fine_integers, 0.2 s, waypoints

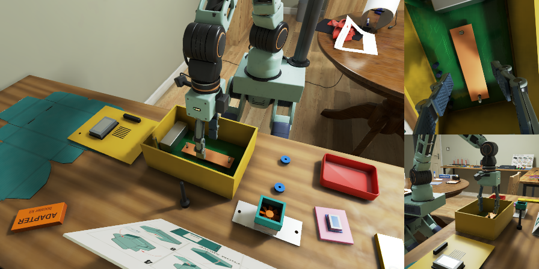R 495 -87 79, 1 0 -100, -99 12 -1, 69. Base. Camera 905 56 545, -66 -25 -71, -32 95 -4
49497,-8739,7901,-20858,23453,-119,6926,0,0,0

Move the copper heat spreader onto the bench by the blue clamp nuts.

49496,-8739,7101,-20859,23453,-119,6926,-13,-3,-1
